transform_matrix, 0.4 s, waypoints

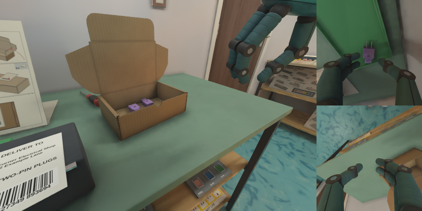R 397 -206 166, 20 8 -98, -1 100 8, 30, tips 0 -24 145, 12 23 146, -12 23 147. L 325 779 49, 11 -1 -99, 6 100 0, 42, tips 0 30 146, 12 -29 147, -12 -29 147. Base. Head -7 28. Camera 194 -11 221, 88 -10 -47, -12 -99 0
right matrix: -0.979 -0.008 0.204 0.397 0.007 0.997 0.076 -0.206 -0.204 0.076 -0.976 0.166; gripper: 0.030; thumb: 0.000 -0.024 0.145; index: 0.012 0.023 0.146; middle: -0.012 0.023 0.147
left matrix: -0.992 0.057 0.115 0.325 0.056 0.998 -0.011 0.779 -0.115 -0.004 -0.993 0.049; gripper: 0.042; thumb: 0.000 0.030 0.146; index: 0.012 -0.029 0.147; middle: -0.012 -0.029 0.147
base: 0.000 0.000 0.000
head: -0.118 0.488

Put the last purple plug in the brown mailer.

right matrix: -0.979 -0.008 0.204 0.397 0.007 0.997 0.076 -0.207 -0.204 0.075 -0.976 0.166; thumb: 0.000 -0.025 0.145; index: 0.012 0.022 0.146; middle: -0.012 0.023 0.146
left matrix: -0.991 0.069 0.115 0.325 0.068 0.998 -0.011 0.779 -0.116 -0.003 -0.993 0.024; thumb: 0.000 0.031 0.146; index: 0.012 -0.028 0.147
